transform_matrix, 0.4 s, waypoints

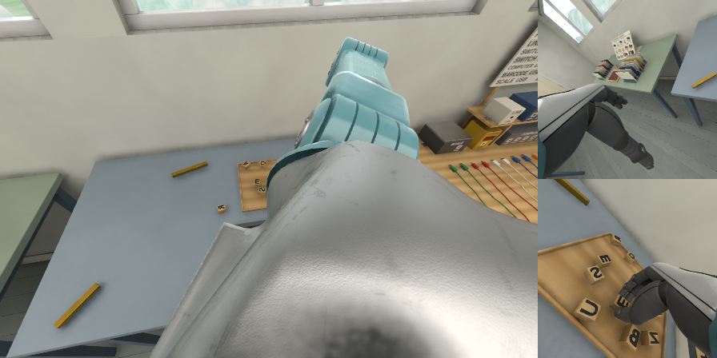R 173 -555 31, 0 0 -100, 58 -81 0, 19, tips 15 29 125, 24 63 126, 7 63 126. L 407 309 380, 0 0 -100, -100 0 0, 96, tips 15 12 123, 21 -106 124, 4 -106 125. Base. Head -70 51. Camera 48 -72 686, 22 -60 -77, -94 -34 0
right matrix: 0.814 0.581 -0.001 0.173 0.581 -0.814 0.002 -0.555 0.000 -0.002 -1.000 0.031; gripper: 0.019; thumb: 0.015 0.029 0.125; index: 0.024 0.063 0.126; middle: 0.007 0.063 0.126
left matrix: 0.000 -1.000 0.000 0.407 -1.000 0.000 0.000 0.309 0.000 0.000 -1.000 0.380; gripper: 0.096; thumb: 0.015 0.012 0.123; index: 0.021 -0.106 0.124; middle: 0.004 -0.106 0.125
base: 0.000 0.000 0.000
head: -1.219 0.883

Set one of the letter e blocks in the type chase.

right matrix: 0.814 0.581 -0.001 0.173 0.581 -0.814 0.002 -0.555 0.000 -0.002 -1.000 0.035; gripper: 0.003; thumb: 0.016 0.044 0.121; index: 0.023 0.058 0.124; middle: 0.006 0.055 0.123
